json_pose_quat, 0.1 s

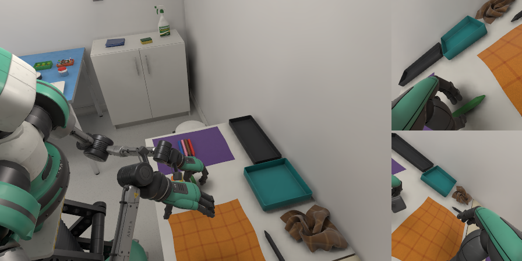R 444 -143 204, 0 0 -100, 100 0 0, 96, tips 15 -12 123, 21 106 124, 4 106 125, -13 107 122, -28 104 102. L 514 87 27, 0 0 -100, -99 -12 0, 27, tips 15 -26 124, 24 -67 125, 7 -67 125, -10 -40 66, -22 -39 60. Base. Camera 403 -542 802, 15 77 -63, 97 -24 -5
{"right": {"position": [0.444, -0.143, 0.204], "rotation": [0.000, -0.707, -0.707, 0.000], "gripper": 0.096, "thumb": [0.015, -0.012, 0.123], "index": [0.021, 0.106, 0.124], "middle": [0.004, 0.106, 0.125], "ring": [-0.013, 0.107, 0.122], "little": [-0.028, 0.104, 0.102]}, "left": {"position": [0.514, 0.087, 0.027], "rotation": [0.001, -0.748, 0.663, 0.001], "gripper": 0.027, "thumb": [0.015, -0.026, 0.124], "index": [0.024, -0.067, 0.125], "middle": [0.007, -0.067, 0.125], "ring": [-0.010, -0.040, 0.066], "little": [-0.022, -0.039, 0.060]}, "base": [0.000, 0.000, 0.000]}

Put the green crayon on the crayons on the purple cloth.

{"left": {"position": [0.514, 0.087, 0.019], "rotation": [0.000, -0.748, 0.664, -0.001], "middle": [0.007, -0.068, 0.125], "ring": [-0.010, -0.041, 0.065], "little": [-0.021, -0.039, 0.060]}}
